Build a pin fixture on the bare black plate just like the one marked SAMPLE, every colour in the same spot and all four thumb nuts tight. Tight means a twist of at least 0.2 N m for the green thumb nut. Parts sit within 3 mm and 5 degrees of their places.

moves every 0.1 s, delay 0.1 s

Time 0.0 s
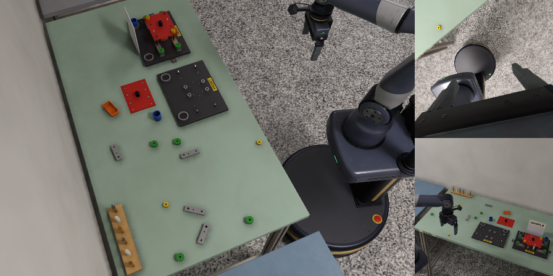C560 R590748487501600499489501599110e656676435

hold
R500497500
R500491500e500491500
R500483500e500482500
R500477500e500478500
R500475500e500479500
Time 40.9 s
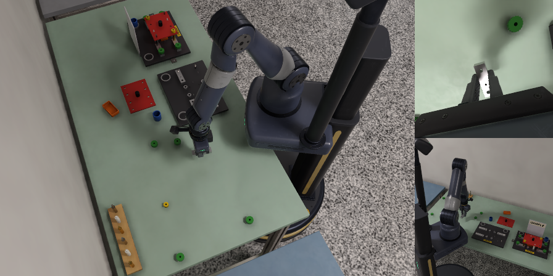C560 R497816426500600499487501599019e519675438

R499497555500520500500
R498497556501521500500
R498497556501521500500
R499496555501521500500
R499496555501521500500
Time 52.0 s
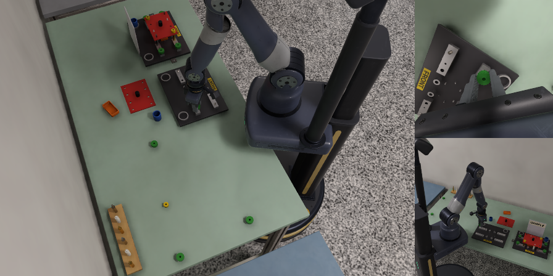C560 R494815469500600500470500405025e515674468

R500500500
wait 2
R501502501500500499500
R501504501
R501505501
R501506501
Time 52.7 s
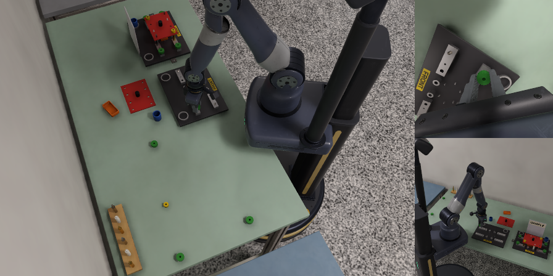C560 R494816469501600500470500405025e513675468

R501506500
R500505500
hold
hold
hold
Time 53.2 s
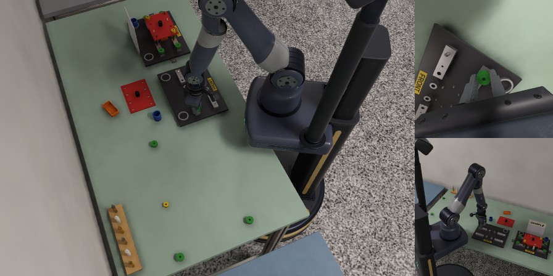C560 R494819469501600500470500405025e512677468

hold
R501500501500523500500
R501500501500546500500
R501500501500554500500
R501500500500554500500
R501500500500555500500
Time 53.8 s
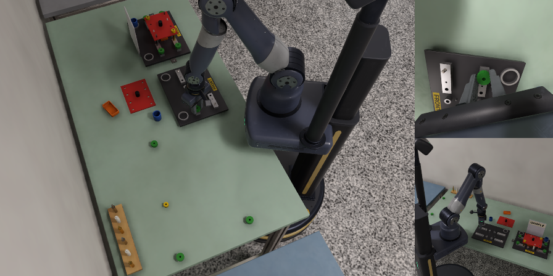C560 R494819469501600500418501442025e511677468

R501500500500556500500
R501500500500555500500
R501500500500554500500
R501500500500554500500
R501500500500555500500
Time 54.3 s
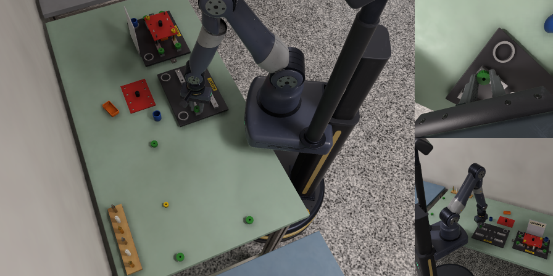C560 R494819469501600500405501532025e511677468

R501500500500555500500
R500500500500556500500
R500500500500555500500
R500500500500555500500
R500500500500556500500
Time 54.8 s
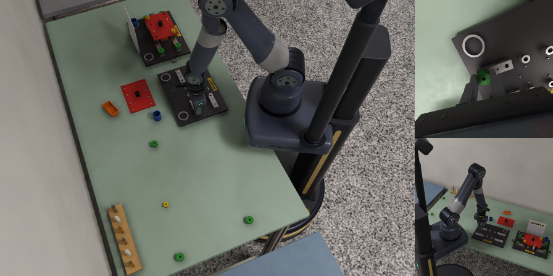C560 R494819469501600500480500598025e511677468

R500500500500554500500
R500500500500554500500
R500500500500555500500
R500500500500555500500
R500500500500555500500
